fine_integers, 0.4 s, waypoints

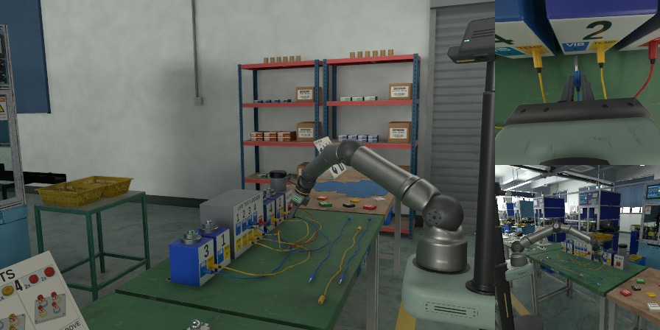R 663 -434 53, 42 -8 -90, -1 -100 9, 13. Base. Camera 52 1442 587, 40 -91 -15, -92 -40 -3
66336,-43356,5308,29822,154,6547,1250,0,0,0

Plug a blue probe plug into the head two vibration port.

67727,-43417,5368,29827,120,6538,4,4,8,2
